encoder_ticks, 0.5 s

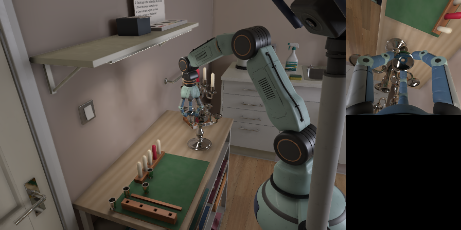R joints 29 24 89 1 62 -19, 458 -257 240, -1 -3 -100, 98 -18 0, 46, tips 0 -31 146, 26 14 146, -28 16 146. Torso joints 309. Base. Camera 82 816 775, 37 -82 -43, -92 -39 -4
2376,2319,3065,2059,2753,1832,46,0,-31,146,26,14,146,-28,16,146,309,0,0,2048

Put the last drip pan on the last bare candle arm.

2362,2313,3084,2053,2743,1848,31,0,-21,143,13,7,141,-16,9,141,309,0,0,2048
